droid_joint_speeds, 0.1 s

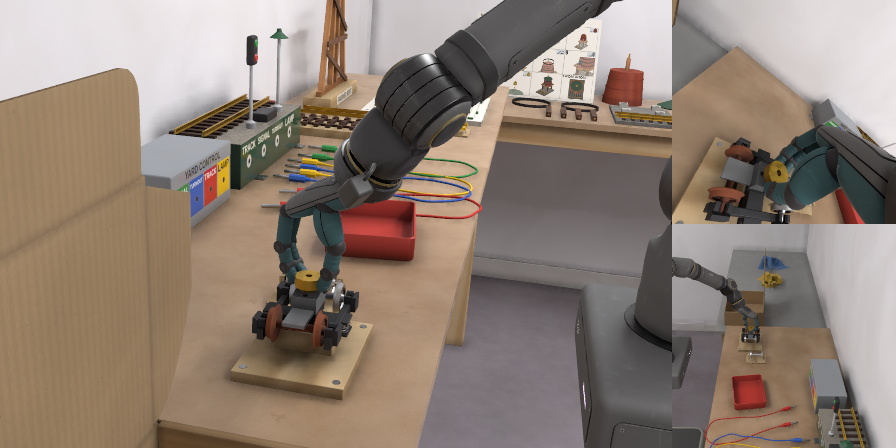R joints -36 10 -3 115 -47 44 90, 456 161 88, 0 0 -100, 91 -42 0, 20, tips 13 22 104, 18 56 105, 4 55 105. Torso joints 495. Base. Camera 274 865 404, 21 -92 -34, -97 -23 5

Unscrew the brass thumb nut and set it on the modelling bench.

[0.55, -0.18, 0.12, 0.18, 1.31, -0.92, -2.67, 0.95, 0.005, 0.064, -0.031, -0.001, -0.047, -0.020, 0.000, -0.030, -0.011, 0.000, 0.000, 0.000, 0.00]
